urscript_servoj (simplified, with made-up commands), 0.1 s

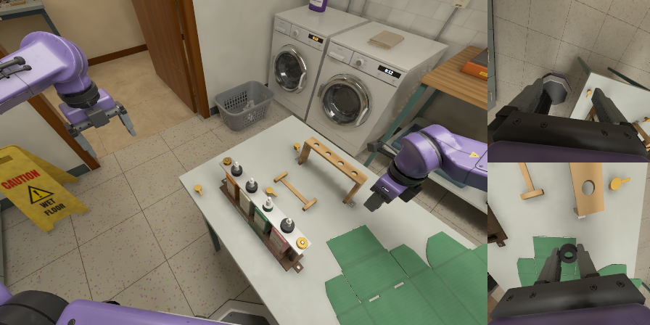R joints 136 64 36 117 77 86 -25, 444 -303 140, 0 0 -100, 67 -74 0, 32. L joints 142 73 48 103 -36 -117 -63, 464 401 257, 0 1 -100, 79 -61 -1, 94. Torso joints 800. Base. Camera 126 10 650, 62 8 -78, 13 -99 0
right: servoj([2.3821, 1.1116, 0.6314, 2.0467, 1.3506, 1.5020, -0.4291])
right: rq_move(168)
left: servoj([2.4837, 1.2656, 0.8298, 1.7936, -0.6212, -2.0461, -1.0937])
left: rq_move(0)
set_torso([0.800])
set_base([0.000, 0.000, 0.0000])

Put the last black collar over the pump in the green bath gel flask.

right: servoj([2.4382, 1.0639, 0.6699, 2.0669, 1.4052, 1.5587, -0.6459])
right: rq_move(195)
left: servoj([2.4842, 1.2683, 0.8296, 1.7939, -0.6219, -2.0470, -1.0948])
set_base([0.000, 0.000, -0.0007])
